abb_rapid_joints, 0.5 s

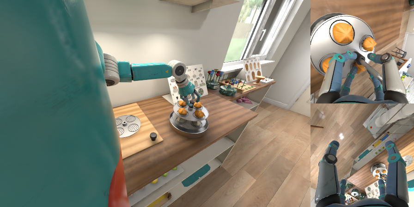R joints 92 33 -48 93 98 -115 -8, 413 -74 550, 0 0 -100, 0 100 0, 126, tips 0 -73 123, 72 0 123, 0 72 123, -72 0 123. L joints 20 46 -20 83 -130 58 42, 547 406 178, 52 -15 -84, 77 50 39, 37, tips 0 25 123, 26 0 123, 0 -25 124, -25 0 124. Torso joints 654. Base. Head 60 32. Camera 121 78 471, 42 74 -53, 87 -50 0
T_ROB_R: MoveAbsJ [92.0,32.5,-48.5,92.7,98.4,-114.9,-8.2], vmax, fine, tool0;
T_ROB_R: g_MoveTo 126.1;
T_ROB_R: Set_thumb [0.0,-72.6,123.2];
T_ROB_R: Set_index [72.4,0.0,123.3];
T_ROB_R: Set_middle [0.0,72.4,123.3];
T_ROB_R: Set_ring [-72.4,0.0,123.3];
T_ROB_L: MoveAbsJ [20.5,45.6,-19.7,83.4,-129.7,57.7,42.4], vmax, fine, tool0;
T_ROB_L: g_MoveTo 37.0;
T_ROB_L: Set_thumb [0.0,25.2,123.3];
T_ROB_L: Set_index [25.8,0.0,123.1];
T_ROB_L: Set_middle [0.0,-25.2,123.6];
T_ROB_L: Set_ring [-24.9,0.0,123.7];
Set_torso [654.5];
Set_base [0.0,0.0,0.0];
Set_head [60.0,31.9];

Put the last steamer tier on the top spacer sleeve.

T_ROB_R: MoveAbsJ [92.0,32.5,-48.5,92.7,98.3,-114.8,-8.2], vmax, fine, tool0;
T_ROB_L: MoveAbsJ [6.4,56.3,-11.3,103.4,-124.8,67.3,53.4], vmax, fine, tool0;
T_ROB_L: g_MoveTo 37.7;
T_ROB_L: Set_thumb [0.0,25.5,123.5];
T_ROB_L: Set_index [25.3,0.0,123.1];
T_ROB_L: Set_middle [0.0,-25.3,123.6];
T_ROB_L: Set_ring [-25.0,0.0,123.7];
Set_base [0.0,0.1,0.0];
Set_head [59.9,31.9];
